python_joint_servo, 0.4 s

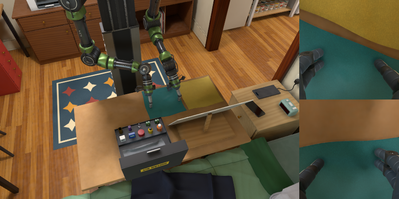R joints -63 -7 92 -38 -72 -105, 311 71 19, -2 0 -100, -100 7 2, 92, tips 0 -55 145, 12 54 147, -12 54 147. L joints 2 -32 111 -14 -41 -162, 317 251 19, -3 4 -100, 97 23 -2, 92, tips 0 55 145, 12 -54 147, -12 -54 147. Torso joints 744. Base. Camera 1245 -159 1198, -61 15 -77, 29 96 -4
right.servo_j([-1.096, -0.115, 1.608, -0.664, -1.257, -1.840])
right.gripper.move(0.092)
right.move_thumb(0.000, -0.055, 0.145)
right.move_index(0.012, 0.054, 0.147)
right.move_middle(-0.012, 0.054, 0.147)
left.servo_j([0.028, -0.558, 1.936, -0.249, -0.715, -2.824])
left.gripper.move(0.092)
left.move_thumb(0.000, 0.055, 0.145)
left.move_index(0.012, -0.054, 0.147)
left.move_middle(-0.012, -0.054, 0.147)
torso.move(0.744)
base.move(0.000, 0.000, 0.000)

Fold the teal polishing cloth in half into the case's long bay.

right.servo_j([-1.097, -0.114, 1.600, -0.666, -1.251, -1.835])
right.move_thumb(0.000, -0.056, 0.145)
left.servo_j([0.026, -0.554, 1.925, -0.253, -0.709, -2.819])
left.move_thumb(0.000, 0.056, 0.145)
